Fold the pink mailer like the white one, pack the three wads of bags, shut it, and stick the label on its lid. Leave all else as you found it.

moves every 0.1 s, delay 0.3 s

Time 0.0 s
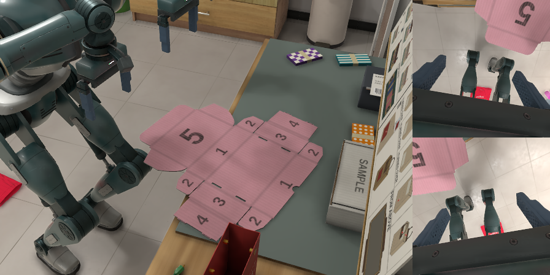C542 R441670464500600500446500416110e380627422 L478663522500600500446500416110e488622595

hold
R500497500 L500497500
R500490500e500491500 L500490500e500491500
R500483500e500482500 L500483500e500482500
R500481500e500479500 L500481500e500479500
R500487500e500486500 L500487500e500486500
Re500494500 Le501494500
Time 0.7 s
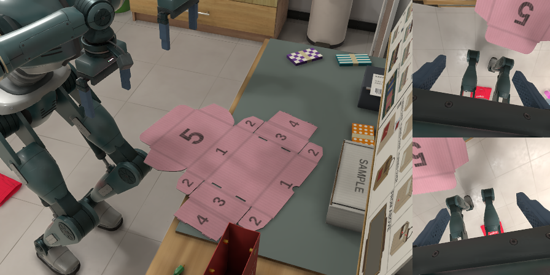C542 R442667464500600500446500416110e380626422 L478659522500600500446500416110e488620595

R500499500
hold
hold
hold
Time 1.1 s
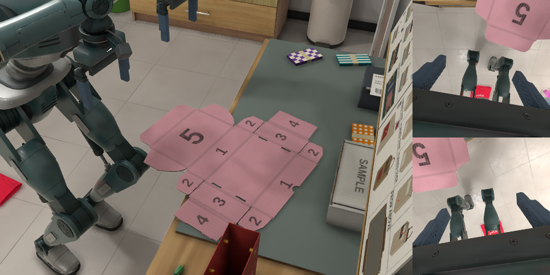C542 R441662464500600500446500416110e380620422 L478655522500600500446500416110e488614595

B501499501
B504495502
B509490504
B514486507
B519481510
B522477511
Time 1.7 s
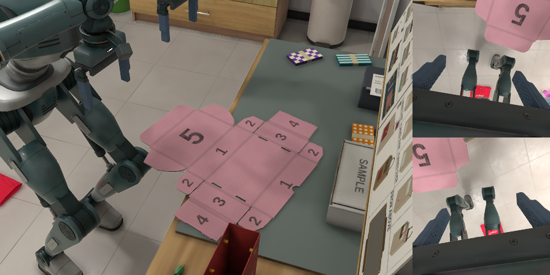C542 R442662463500600499447500415110e381620421 L479655521500600499447500415110e488614594

B526473513
B529470514
B532468516
B534466517
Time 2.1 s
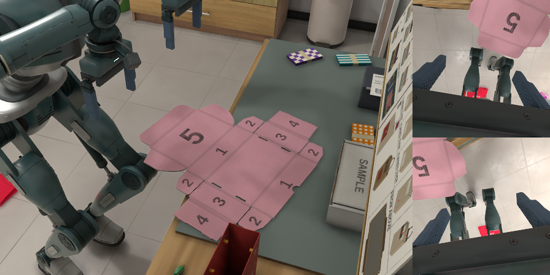C542 R447662453500600500449500414110e386620411 L482655512500600500449500414110e489614587

B535464518
B536462519
B537462519
B537463518
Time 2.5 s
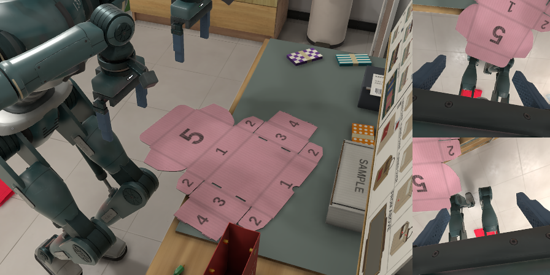C542 R456662437500600500453500412110e396620393 L488655498500600500453500411110e492614574

B536464518
B534465517
B531467516
B529470515
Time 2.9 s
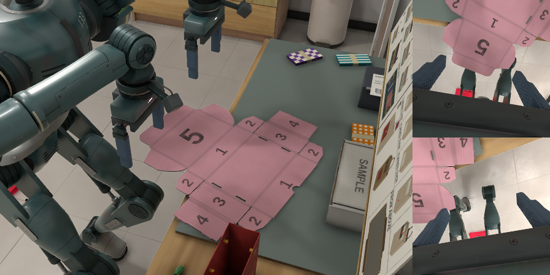C542 R467662419500600500458500409110e410620373 L495655482500600500458500409110e495614558

B527473514
B523476512
B519480509
B515485507
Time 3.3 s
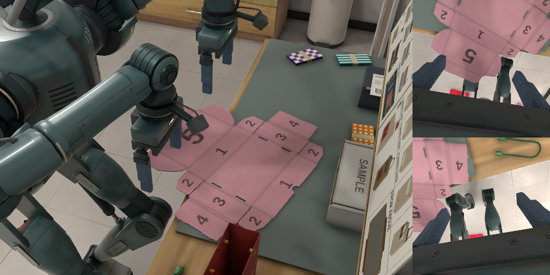C542 R477662405500600500463500407110e422620355 L502655469500600500463500407110e498614544

B511489505
B506494503
hold
hold
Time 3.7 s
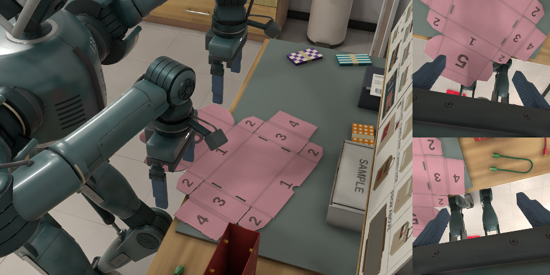C542 R483662397500600500465500406110e431620345 L507655461500600500465500406110e501614536

hold
L500500500
hold
hold
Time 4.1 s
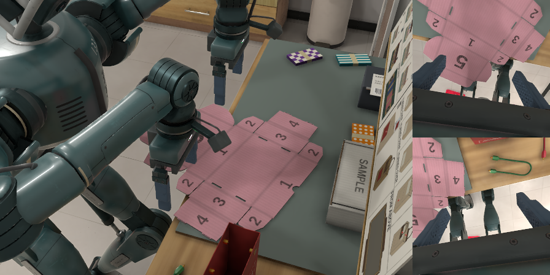C542 R483662396500600500465500406110e432620343 L507655461500600500466500406110e502614535

L522505506498499495500
L545510512497498489500
L555514516496497487500
L555515515496497487500
L555518515496497486500e499513516
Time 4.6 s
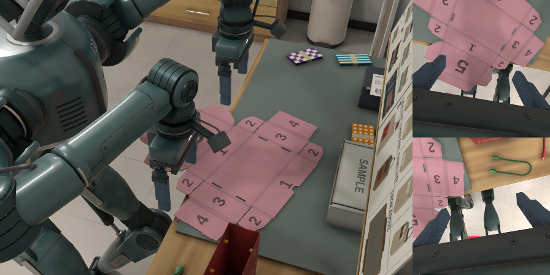C542 R483662396501600500465500406110e432620343 L513656462505600498466500406110e502615536

L555520515496498486500e498513516
L555523515496498486500e499515513
L554527515496497487500
L555531515496497487500
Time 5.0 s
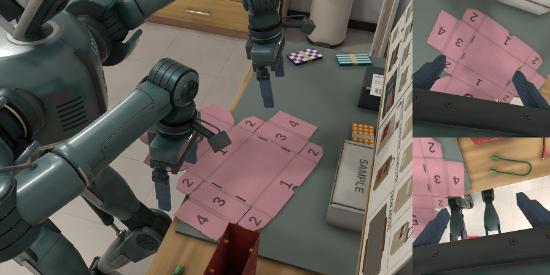C542 R484662396500600500465500406110e432620343 L536663469524597493471501404110e502621543

L555533515496497486500
L554537515496498486500
L553540514497498488500e504519500
L552545514498499493500
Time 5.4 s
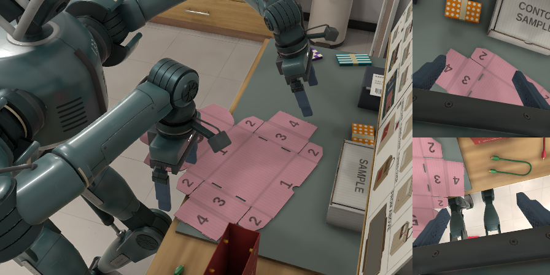C542 R483662396500600500465500406110e432620343 L560675475542590489475500403110e502628547

L548545513
L530530508500500499500
L511510502
hold
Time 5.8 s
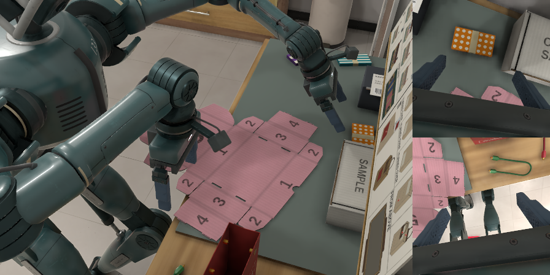C542 R483662396501600500465500406110e432620343 L582693482553584487477500403110e504637547

hold
L506508499
L513515499500499499500
L515519499
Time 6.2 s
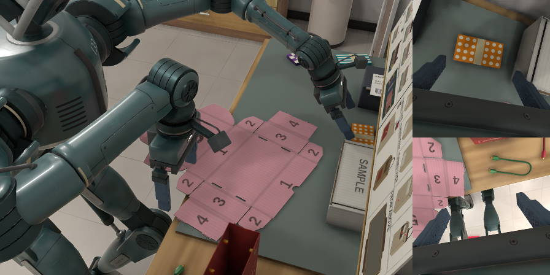C542 R483662396500600500465500406110e432620343 L587697483554583488477500403110e506641544

L515518498500499500500
L514518498
L512518497
L507511498
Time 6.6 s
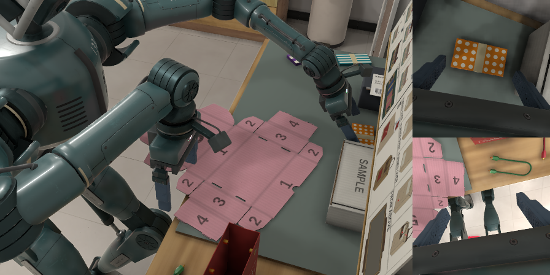C542 R484662396500600500465500406110e432620343 L592704483555583488478501402110e507644540

hold
L500500500
L500500500500500500481
hold
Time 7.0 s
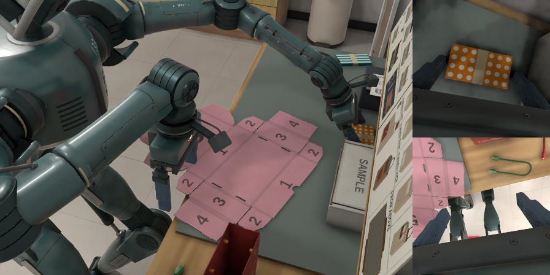C542 R484662396500600500465500406110e432620343 L596710482554583488479500402110e509648535

L500500500
hold
hold
hold
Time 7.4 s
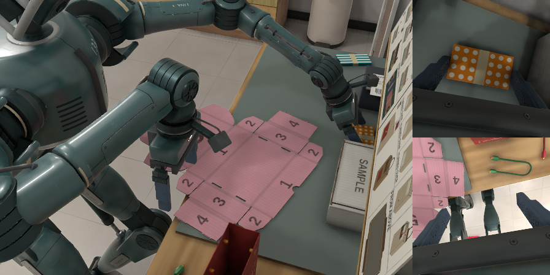C542 R484662396500600500465500406110e432620343 L596710482554583488479500402099e509648535

hold
Re500500500 L496487501500500500494e498490505
L489475503e495483514
L473472513e488482532
L458479524500499500500e480485546
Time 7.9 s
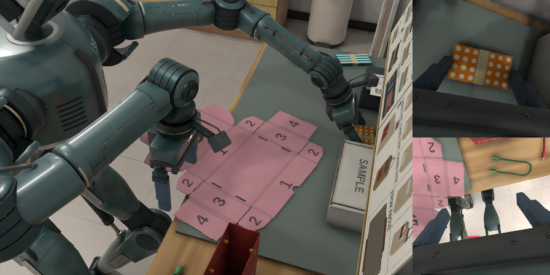C542 R484662396500600500465500406110e432620343 L596710482554583488479500402096e509648535

L457485537499496500500
L464488547499492501500
L478493555500488501500
L490496561500485501500
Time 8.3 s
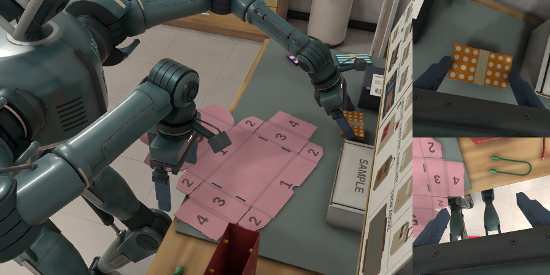C542 R484662396500600500465500406110e432620343 L586700487555583489479501402095e504641547

L496499563500483500500
L497499563500483500500e478502523
L497499562501483500500e479501520
L498498563501483500500
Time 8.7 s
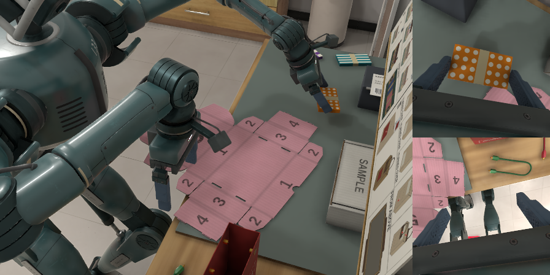C542 R483662396500600500465500406110e432620343 L575696509556583497495500400095e493642564

L498499563500483500500
L498499562500484500500
L498503562501486500500
L498507561501488500500
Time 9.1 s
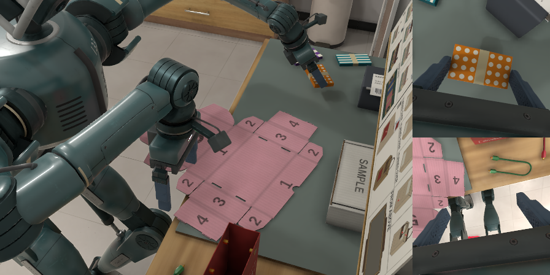C542 R484662396500600500465500406110e432620343 L574696536555583511520500402095e483643574

L499515560
L500521553500498500500
L500522534
L500518512500500500515
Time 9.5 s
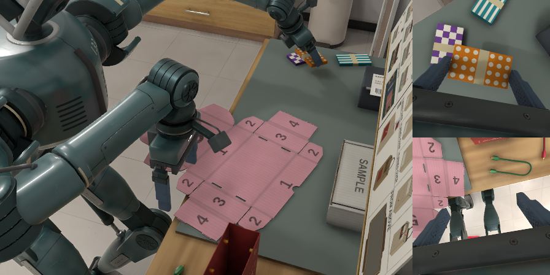C542 R484662396500600500465500406110e432620343 L573697562551583522540500408095e476645579

L500510500
hold
hold
hold
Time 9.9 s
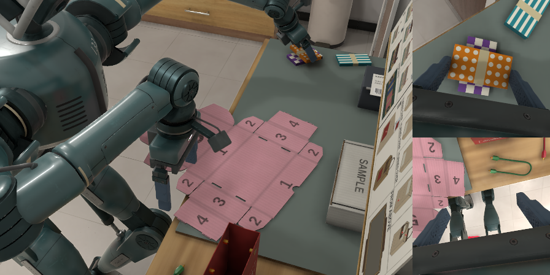C542 R484662396500600500465500406110e432620343 L573705577550583523542500409096e473647581

hold
R510512517505500497460 L495481497
R519523535510500495460 L491464491500500500460
R523529543512500494460 L491462473500500500460
R524528543512500493460 L493472454500499501460
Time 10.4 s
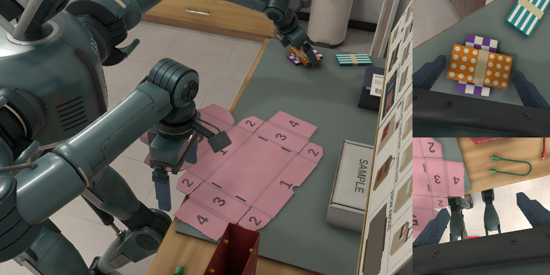C542 R484662396500600500465500406110e432620343 L573706577551583523542500409110e473647581

R524529543513500493460e520517509 L495481441498497503460e518490488
R524528543513501493460e519517510 L494488439496495505460
R524527542513501493460e519519511 L494494439494493507460
R524528542513500493460 L493499438493491509460
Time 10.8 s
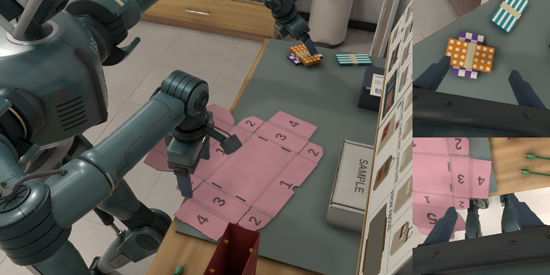C542 R492673412509599515466517407079e441626346 L569692566550583523542500409093e472646581

R524529543513500493460 L494500436493491509460
R522526539512500493460 L494501438493491509460e531487468
R514517526508500495466 L494500438493491509460
L494499438493491509462
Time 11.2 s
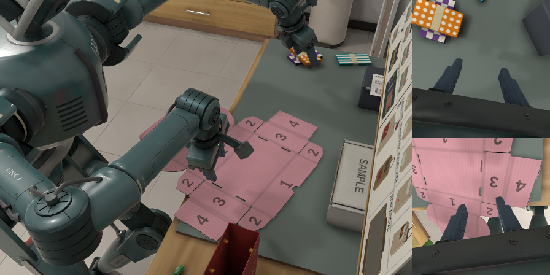C542 R503685430518593532469537412043e449634351 L567689540540589521551497414057e484641573

R501500501 L493500437493491509500
L494500438493491508500
L493501437493491508500e521497458
L494500438493491508500e518496456
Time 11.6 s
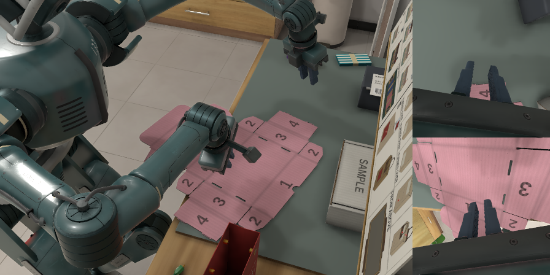C542 R509692441524587543471548417007e454641355 L564689513525595516562497422021e497637558

L494500438492491509500
R500501500 L494501438493491508500
L494504437494493506500
L494506437496495504500
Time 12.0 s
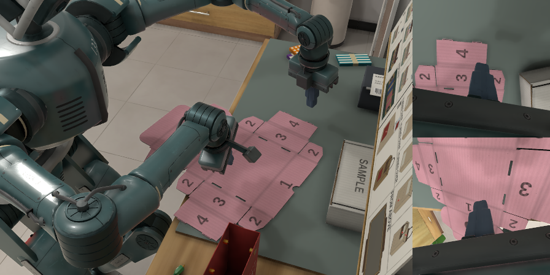C542 R509692441524587543471548417000e454641355 L561689487511599509572498431000e507635539

L494510439e503505448
L494513443499499501500e499505449
L496509465499500500500
L499504488
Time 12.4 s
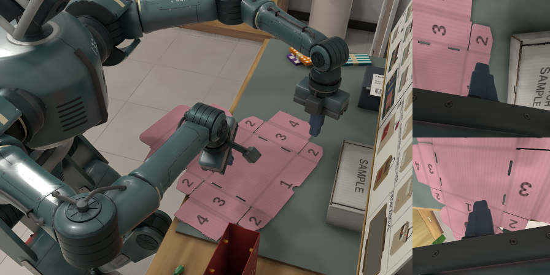C542 R509692441524587543471548417000e454641355 L559691460501600501579500439000e512638518

hold
hold
hold
L500499500
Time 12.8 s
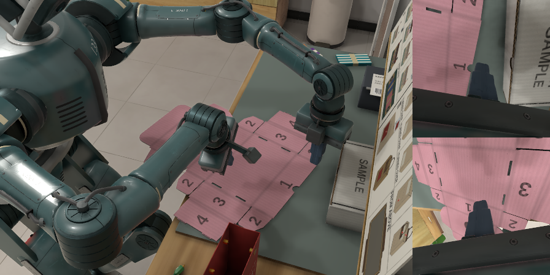C542 R509692441524587543471548417000e454641355 L557694444500600500580500440000e511639504

hold
L500499500
hold
hold
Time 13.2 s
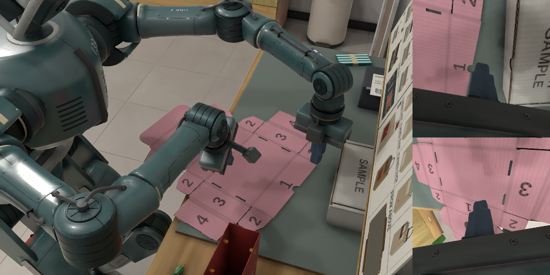C542 R509692441524587543471548417000e454641355 L557694445500600500580500440000e511640504

R506516509 L501514500
R511531519 L502529501
R514540524 L502539501
R513536522 L502534501
R507526514 L501523500
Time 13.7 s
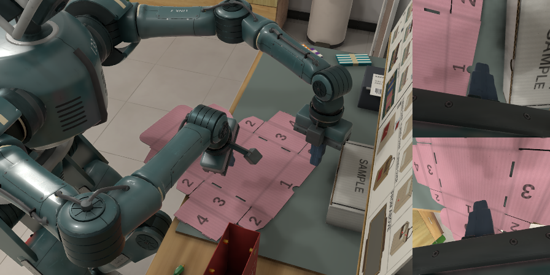C542 R510696443524587543471548417000e455642356 L557698444500600500580500440000e512640504

R503514505 L500512500
R500507500 L499507500
R500506499 L500506500
R500504500
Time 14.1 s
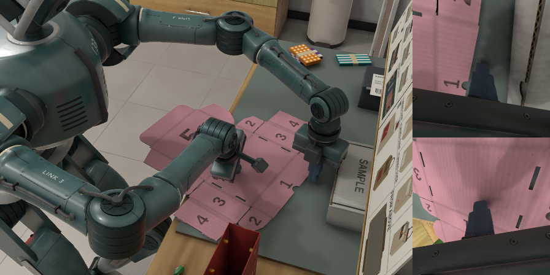C542 R514710451524587543471548417000e461650365 L558710445500600500580500440000e512648504

R500503500
hold
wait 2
L500501500
hold
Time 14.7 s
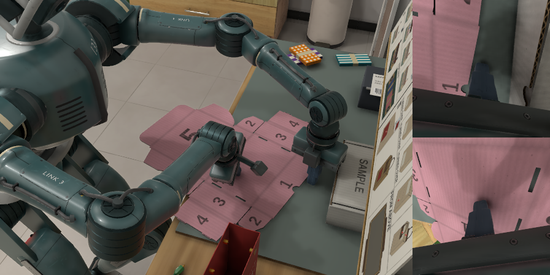C542 R514711451524587543472548417000e461651365 L558712445500600500580500440000e512649504

hold
L500502500
L500503500
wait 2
R500508500 L499503500
R500512500 L498503501
R500513500 L496503503
L495503504
L494503505
L494503505
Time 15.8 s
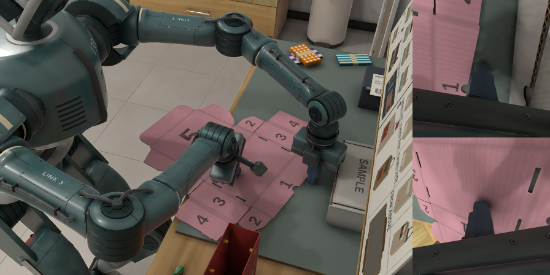C542 R514711451525587543472549418000e461652365 L557712445500600500580500440000e512649504

hold
hold
hold
R501513500 L494503504
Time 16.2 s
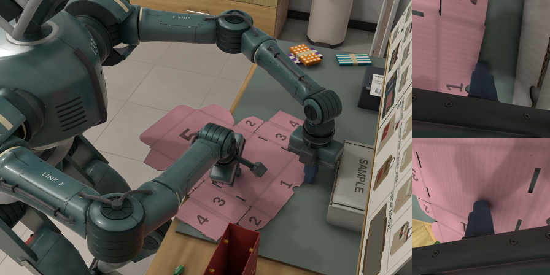C542 R514712451525587544472549418000e461652364 L556712446502600499580498440000e512649507

R501514500 L493502505
L493501505
L493500504
R502514499 L493498503
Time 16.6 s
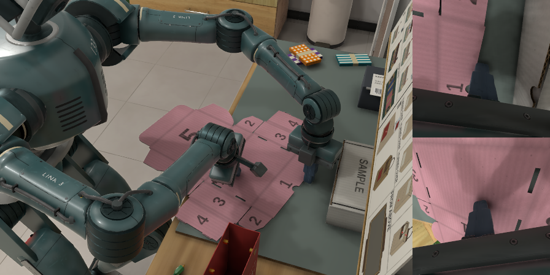C542 R514712451524587544472549418000e461652365 L556712446502600499580497440000e512649508

L493496503
L493494502
L492492503
L491490504
